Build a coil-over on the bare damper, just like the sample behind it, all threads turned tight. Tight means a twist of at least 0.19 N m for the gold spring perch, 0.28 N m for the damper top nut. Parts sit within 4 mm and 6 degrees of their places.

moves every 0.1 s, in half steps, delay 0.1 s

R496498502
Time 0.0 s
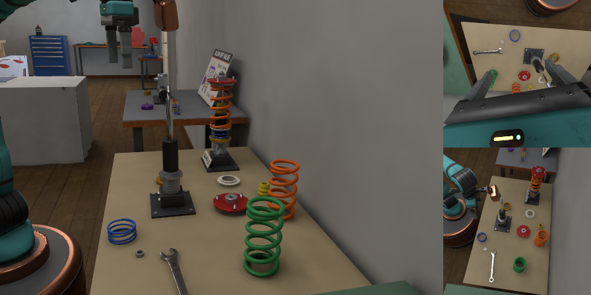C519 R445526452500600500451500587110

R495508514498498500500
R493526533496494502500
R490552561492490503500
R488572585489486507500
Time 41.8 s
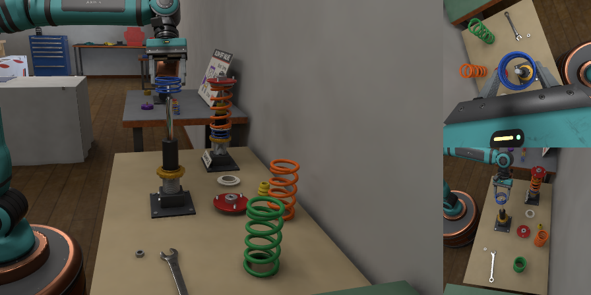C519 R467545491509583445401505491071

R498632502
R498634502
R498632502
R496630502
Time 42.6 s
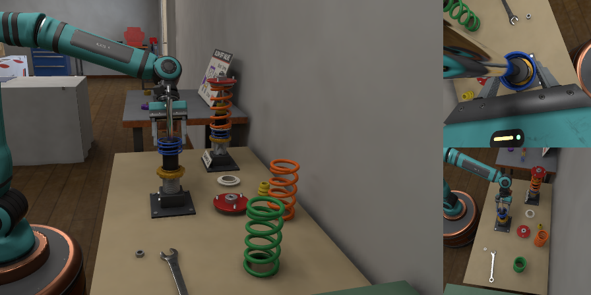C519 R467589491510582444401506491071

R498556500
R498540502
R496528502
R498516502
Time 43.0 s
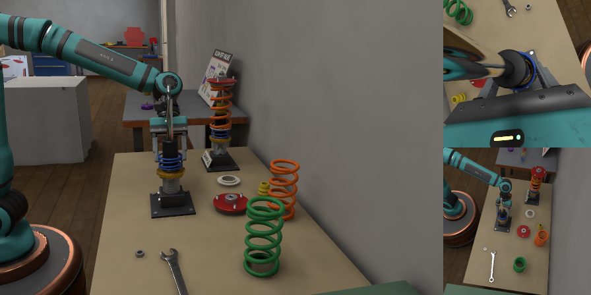C519 R467599491510583445401506490071

hold
hold
hold
R498498500500500498515
hold
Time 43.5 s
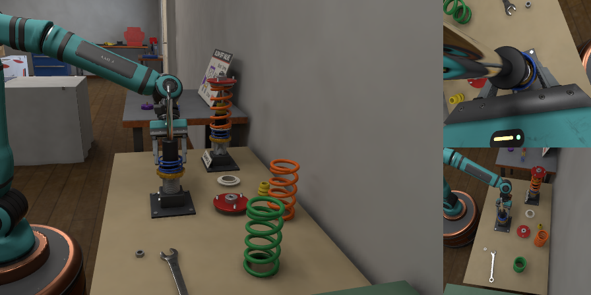C519 R467601491510583445401506490071

hold
R498498500500500500500
R495486510
R490464523
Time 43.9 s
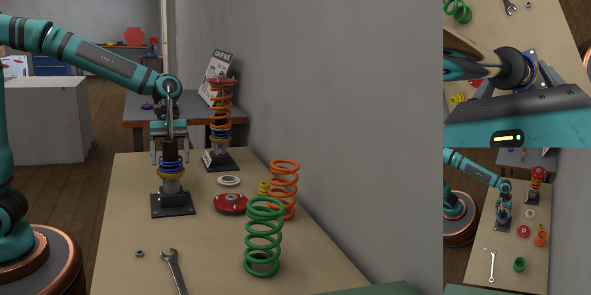C519 R467601491510583445401506490086

R486440541500498500500
R485422555500496500500
R503430569504486502500
R534456582507472507500
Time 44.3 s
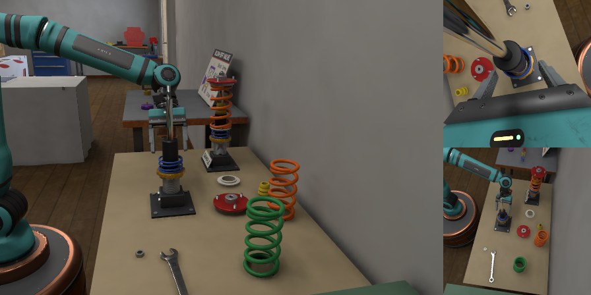C519 R465592498511583445401506489086

R570492587511454509500
R596528584511442509500
R609552577511436507511
R615562575510432505500
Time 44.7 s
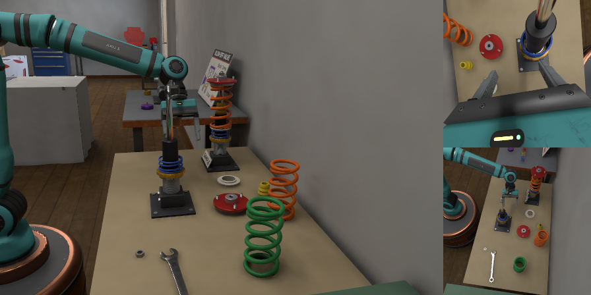C519 R477591512520586454407502464088

R618566574506430503500
R618566574504430500500
R614564571502432498500
R606564566500436496500
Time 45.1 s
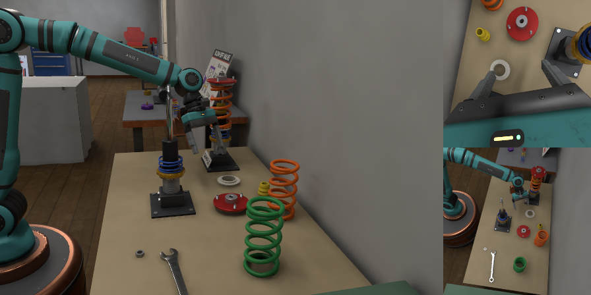C519 R499604526535589470432502427097

R589562555501446494500
R564562540499460494500
R540558524498474496500
R519548514
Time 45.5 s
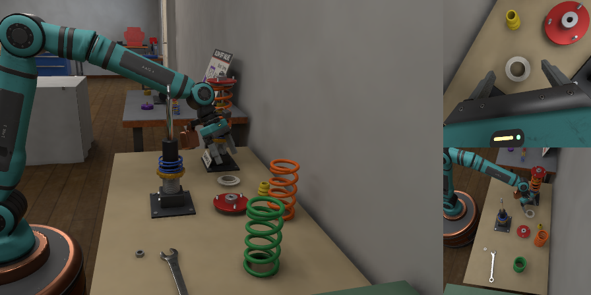C519 R512614534544587479453503412097

R508532505
hold
hold
hold
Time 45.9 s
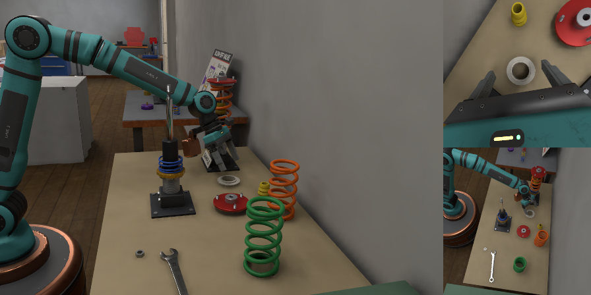C519 R513619534545587480455503411097

hold
R498524500
R500548500
R500564500500498500500
R500562500
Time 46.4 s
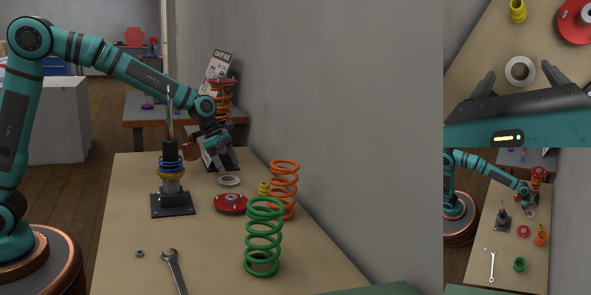C519 R513624534545587480455503411097

R498552500
R496542500
R498526502
hold
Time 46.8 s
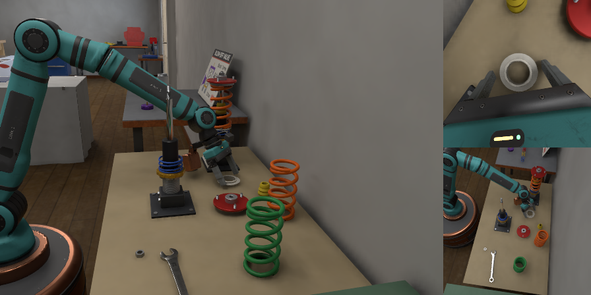C519 R513633534545587481456503410097

hold
R498496500500500500481
hold
hold
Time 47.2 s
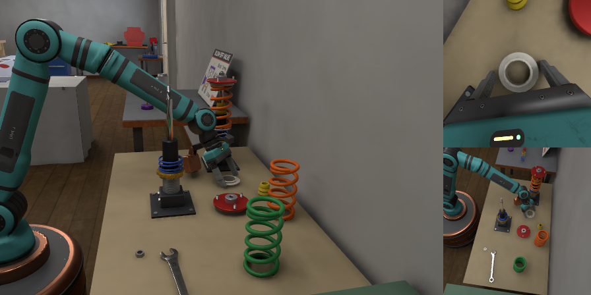C519 R514634534545587481456503410082

hold
hold
R498498500500500500497
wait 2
R496470500500500500496
R492440497
R487406491
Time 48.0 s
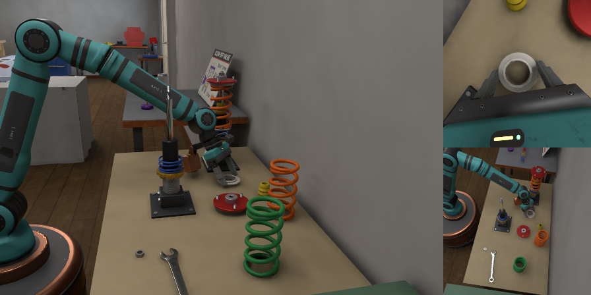C519 R513630534545587481456503410080

R480388482
R469376469500502500500
R460368460
R454364455
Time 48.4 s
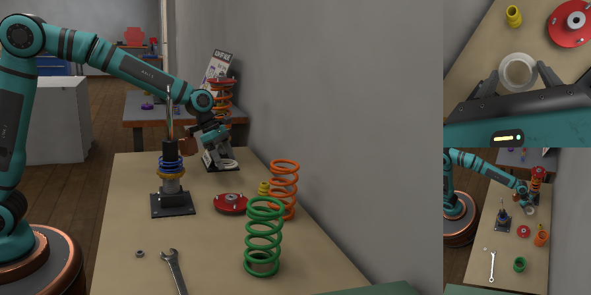C519 R510614530545587481456503410080

R452362453500502498500
R452362453
R452362453500502500500
R450364453
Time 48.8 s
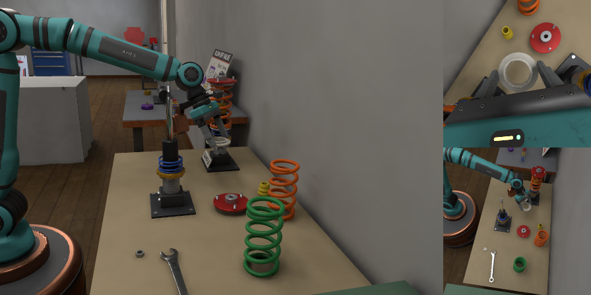C519 R502591523545587481455504411080

R452362453500502500500
R452362453
R452362453498504500500
R450362451
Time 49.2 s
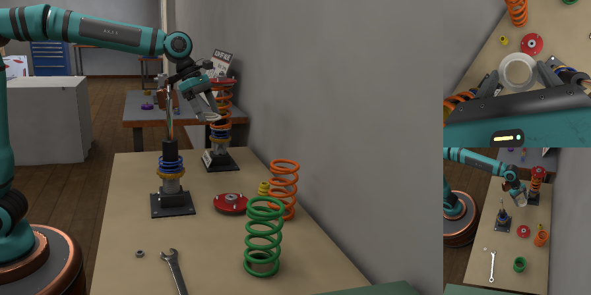C519 R494568515544587481454504411080

R450364453
R446366451500502498500
R439376444500504498500
R426400435
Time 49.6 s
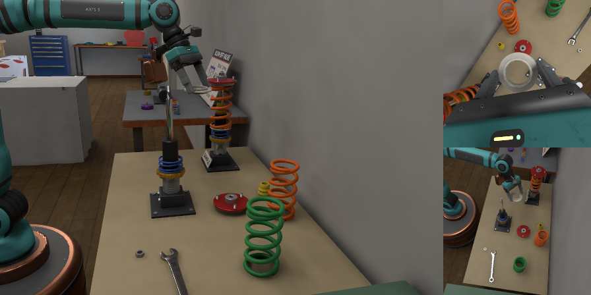C519 R486546506544587480453503412080

R414432430500506500500
R416462434500506500500
R425486443498506500500
R449504461
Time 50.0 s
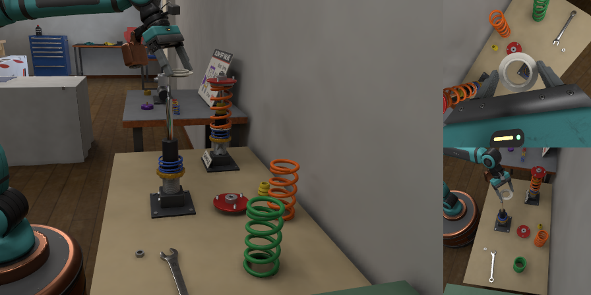C519 R473535495544587479451504413080

R470516479
R487516491500502502500
hold
hold
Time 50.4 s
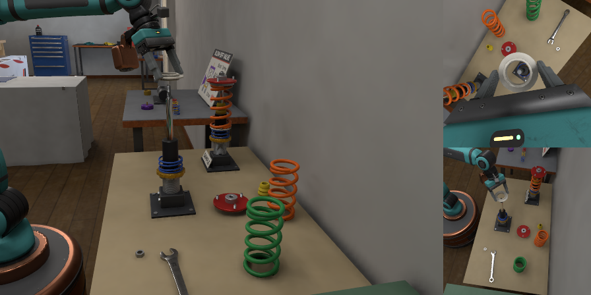C519 R468537491543587477449503414080

hold
hold
R496522502500500498500
R498550502
R498584502500498496500
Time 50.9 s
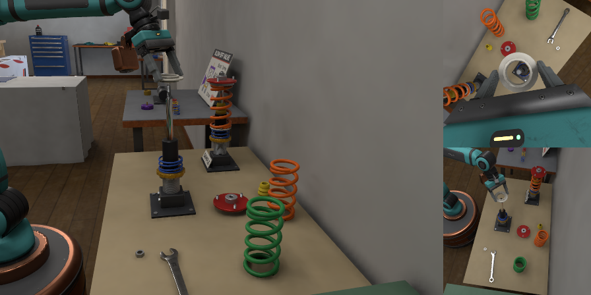C519 R468539491543587477449503414080

R498606500502498496500
R496618500502498496500
R496622500
R498614500
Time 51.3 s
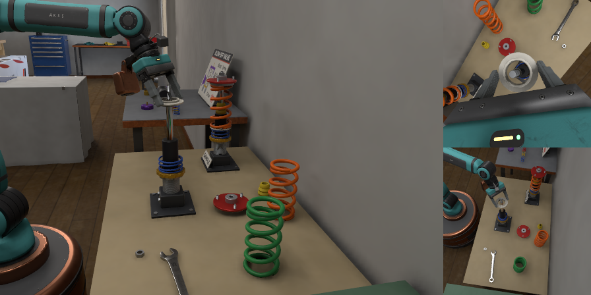C519 R468557491545586479450505414080

R498604500
R496584500
R496568502
R496550502
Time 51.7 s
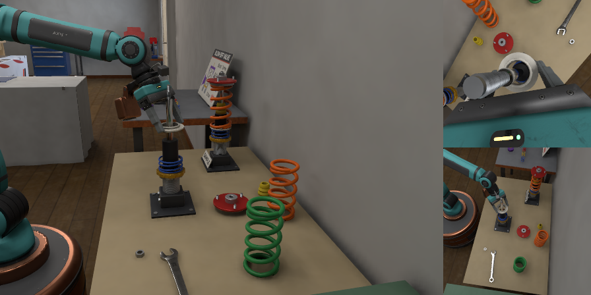C519 R468574491546586479450505414080

R498538502
R498534500
R498536500
R498546500
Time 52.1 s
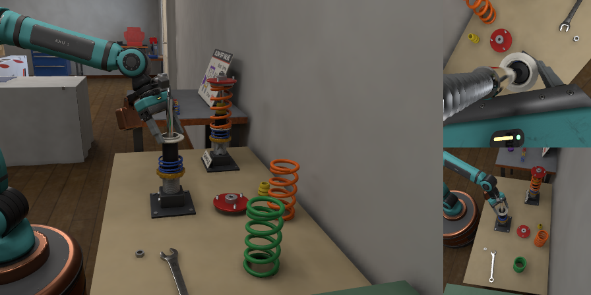C519 R468582491546586479450505413080

R498556500
R498556500
R496550500
R496536502
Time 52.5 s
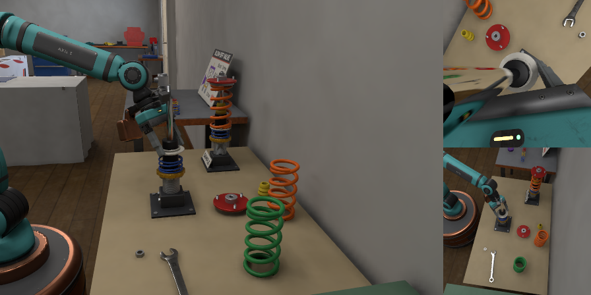C519 R468591491546586479450505414080

R498528502
R498516502
R498508500
hold
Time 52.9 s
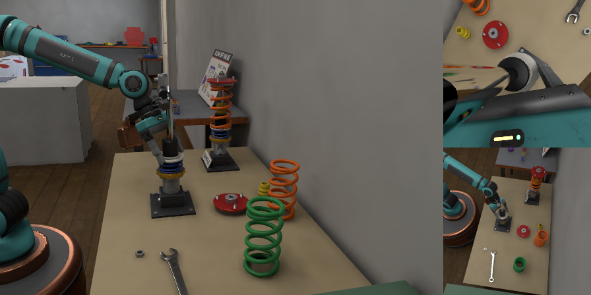C519 R468596491545586479450505414080

hold
hold
R498500500500500498514
hold
hold
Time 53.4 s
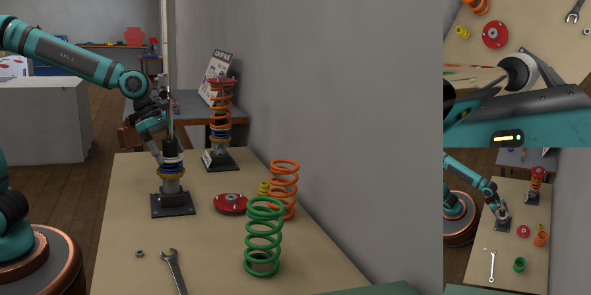C519 R468596491546586479450505413094

hold
R496492502
R485472505
R471448509
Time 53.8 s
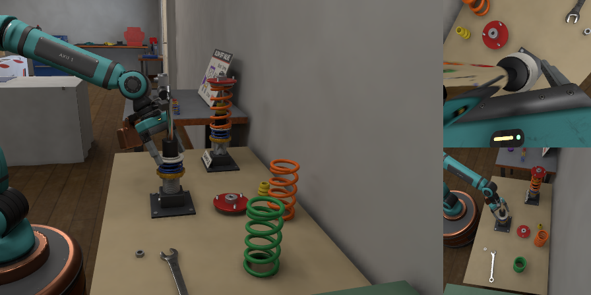C519 R468596491546586479450505414094

R459422512
R454404514
R471390511
R491380507
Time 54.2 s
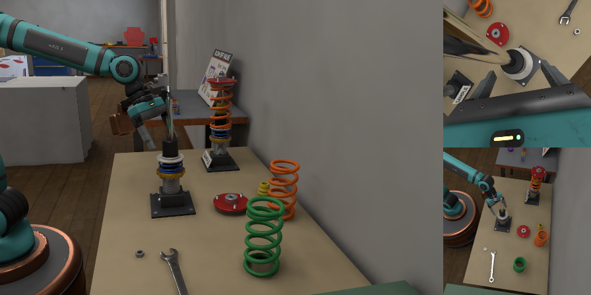C519 R462583493546586479450505413094

R524374500
R549372495
R569372493
R583378492
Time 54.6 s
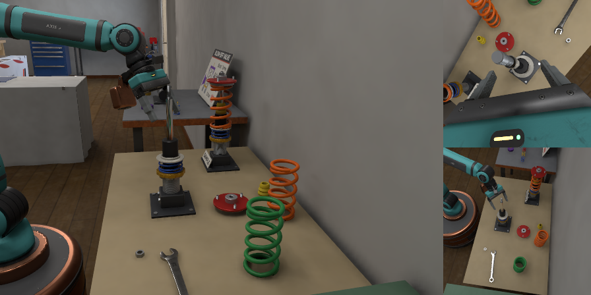C519 R466563493546586479450505413094

R599394497
R612422503498502500500
R623474514
R624524524496502498462
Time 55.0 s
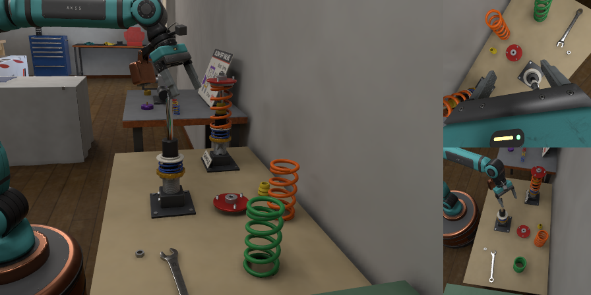C519 R483546493545586478450505414094

R614568531496502498500
R601594534496504498500
R593604533496504498500
R589610535
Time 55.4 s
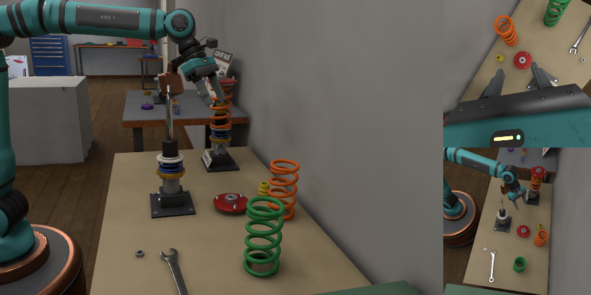C519 R502557498545586476448503415056

R587612534496502498500
R585612534
R585612536496502498500
R585612534
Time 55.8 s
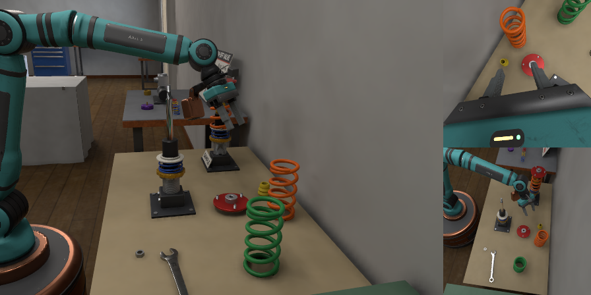C519 R517577503546585474447502415056

R587612534498504498500
R585610534498504500500
R581606534496504500500
R572600529
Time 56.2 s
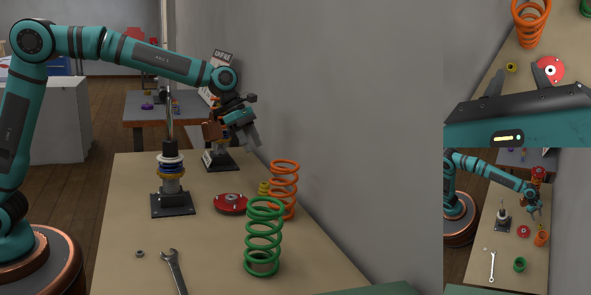C519 R532596509545584471445501417056

R552590521
R535578515
R517558510500500498500
R506542505
